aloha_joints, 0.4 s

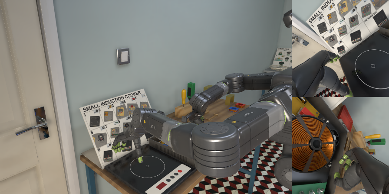R joints 82 -3 -96 84 58 -115 93, 412 13 88, -31 -41 -86, 92 -34 -17, 17, tips 18 26 115, 16 72 120, 6 44 88, -10 41 65, -22 39 60. L joints 54 87 -60 104 72 -47 24, 453 471 134, 0 0 -100, -100 -1 0, 96, tips 15 12 123, 21 -106 124, 4 -106 125, -13 -107 122, -28 -104 102. Torso joints 285. Base. Camera -135 940 627, 69 -65 -32, -69 -72 -2
[0.938, 1.525, -1.041, 1.823, 1.256, -0.822, 0.413, 1.00, 0.015, 0.012, 0.123, 0.021, -0.106, 0.124, 0.004, -0.106, 0.125, -0.013, -0.107, 0.122, -0.028, -0.104, 0.102, 1.423, -0.052, -1.681, 1.471, 1.017, -2.013, 1.625, 0.17, 0.018, 0.026, 0.115, 0.016, 0.072, 0.120, 0.006, 0.044, 0.088, -0.010, 0.041, 0.065, -0.022, 0.039, 0.060, 0.285, 0.000, 0.000, 0.000]

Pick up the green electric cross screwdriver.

[0.938, 1.525, -1.041, 1.822, 1.256, -0.822, 0.413, 1.00, 0.015, 0.012, 0.123, 0.021, -0.106, 0.124, 0.004, -0.106, 0.125, -0.013, -0.107, 0.122, -0.028, -0.104, 0.102, 1.423, -0.052, -1.681, 1.471, 1.017, -2.013, 1.625, 1.00, 0.015, -0.011, 0.123, 0.024, 0.106, 0.124, 0.007, 0.103, 0.124, -0.010, 0.041, 0.066, -0.021, 0.039, 0.060, 0.285, 0.000, 0.000, 0.000]
